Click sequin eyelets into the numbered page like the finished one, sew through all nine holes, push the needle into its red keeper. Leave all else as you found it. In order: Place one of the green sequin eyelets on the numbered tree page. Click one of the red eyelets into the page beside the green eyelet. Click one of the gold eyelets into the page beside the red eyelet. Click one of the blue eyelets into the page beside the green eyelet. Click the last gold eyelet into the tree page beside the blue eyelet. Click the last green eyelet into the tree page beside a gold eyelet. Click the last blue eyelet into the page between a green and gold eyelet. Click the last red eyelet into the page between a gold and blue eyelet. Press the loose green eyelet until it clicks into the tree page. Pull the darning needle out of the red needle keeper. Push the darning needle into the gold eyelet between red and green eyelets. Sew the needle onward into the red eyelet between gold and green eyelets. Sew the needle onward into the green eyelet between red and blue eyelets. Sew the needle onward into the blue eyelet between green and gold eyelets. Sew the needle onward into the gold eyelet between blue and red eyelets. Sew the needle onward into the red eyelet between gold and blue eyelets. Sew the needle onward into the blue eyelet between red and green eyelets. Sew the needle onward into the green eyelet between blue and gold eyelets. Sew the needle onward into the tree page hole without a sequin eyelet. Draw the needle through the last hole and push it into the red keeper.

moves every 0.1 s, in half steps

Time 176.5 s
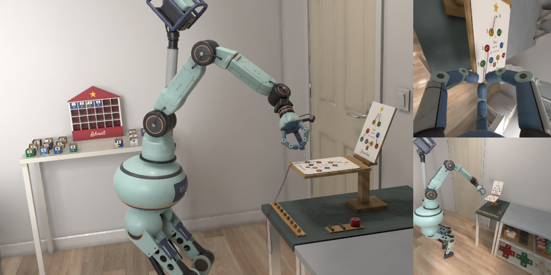C514 R579618689521569431462440429014t500485632i513507633m487507633e495528755

R499502510477470528500
R498502512477470528500
R498502512477470528500
R497500510477470528500
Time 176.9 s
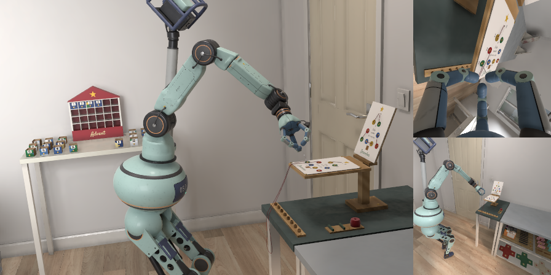C514 R578618691524560424492423436014t500485632i513507633m487507633e495528757

R498502509475470526500
R498514509471472522500
R498530509463478516500
R498550509458488504500
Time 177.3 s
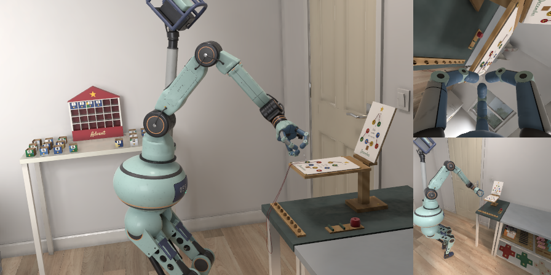C514 R578622693531544416514410458014t500485632i513507633m487507633e498530758

R499566507455494491500
R499574504455498486500
R500572503454498483500
R500562497453498481500
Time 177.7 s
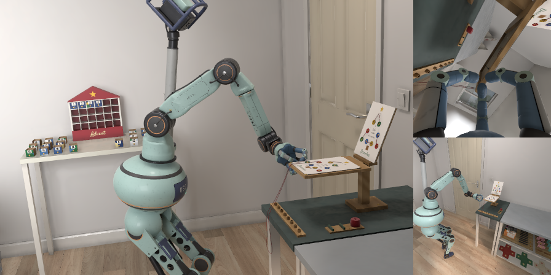C514 R578637693536510407505401490014t500485632i513507633m487507633e515549758

R501548493456500481500
R502536486454500483500
R504526480454500483500
R504520477454500483500
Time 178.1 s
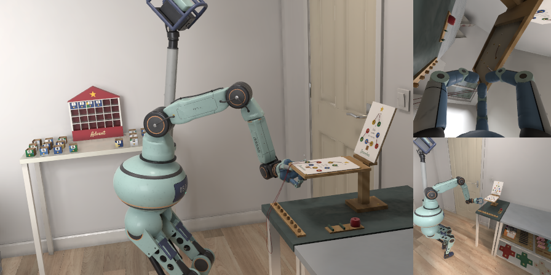C514 R578643690535474410491403524014t500485632i513507633m487507633e526574753

R504516477456500484500i499500499m501500499
R505508473460500485500t500502499i496498498m504498498
R506498468465500489500t500500501i499500500m501500500
R509488461468500491500t500503499i496498498m504498498
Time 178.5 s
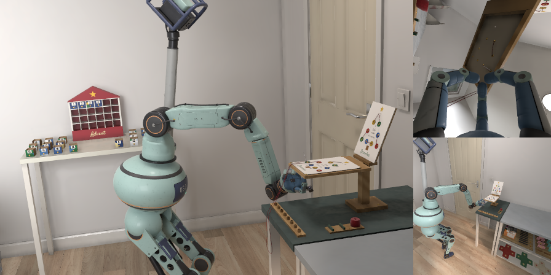C514 R580643684530446421481416551011t500486632i511507632m489507632e528595745

R510480456472502493500t500499501i501500501m499500501
R508482465480500493500t500501500
R506488477485500496500
R505494488
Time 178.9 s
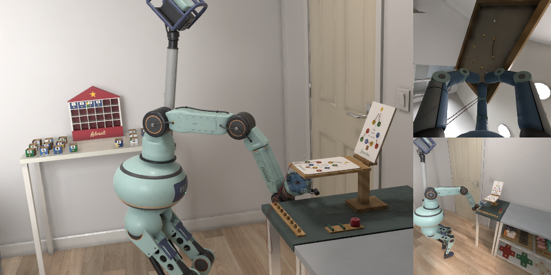C514 R581639678527434430478425562011t500487632i512506632m489506632e526604739

hold
R500498500
hold
hold
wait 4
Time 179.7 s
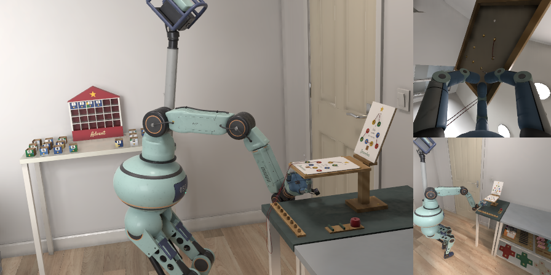C514 R581639678527434430478425562011t500487632i512506633m489507632e526604738

R504494493501498498500
R507490485503494497500
R508488484504494495500
R507488485504496495500
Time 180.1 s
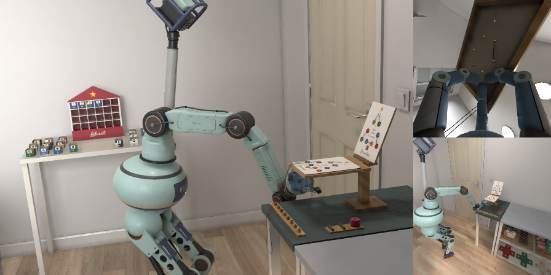C514 R583637675528435429474424560011t500487632i512506633m489507632e525602737

R506488490
R505490491
R502492491
R502494494i500501500
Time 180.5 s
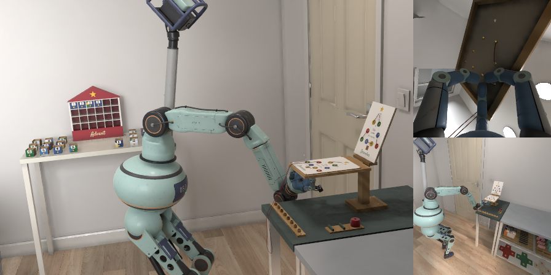C514 R584635673528435429474424559010t500487632i512505632m489507632e525601736

R503496497
hold
Ri500503501
Rt500505500i496500501m504498500
hold
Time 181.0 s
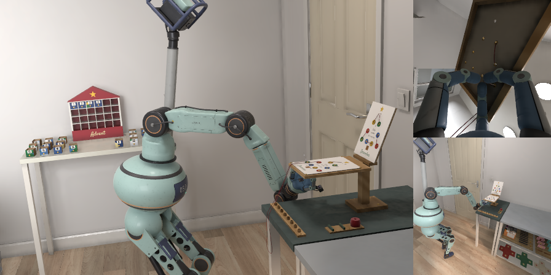C514 R584635673528435429474424559007t500489632i510505632m490506633e525601736

Ri496499500m504498500
Rt500504500i495498500m504497500
Rt500505500i495498500m504497500
Rt500501499i498500499m502499499
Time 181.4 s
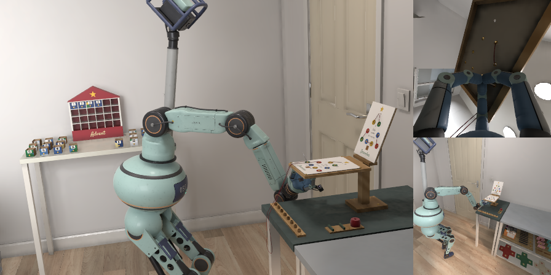C514 R584635673528435429474424559000t500493634i507504634m493504634e525601736

Rt500505497i494497496m506497496
Ri493496495m507496495
Rm506496496
hold
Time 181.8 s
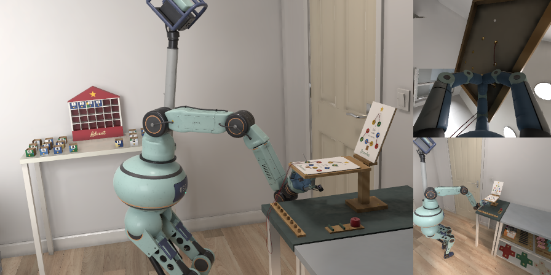C514 R584635673528435429474424559000t500493633i507504634m494504633e525601736

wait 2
R500500500502500501500
R499502502503502503500
R497502503502502504500
R497502503502502504500
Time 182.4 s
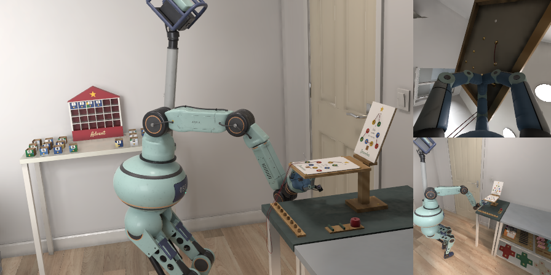C514 R584635673528437428476423558000t500493633i507503634m494504633e525600737

R499502502503502503500
R500502503503502503500
R499502504502502504500
R497502503502502504500
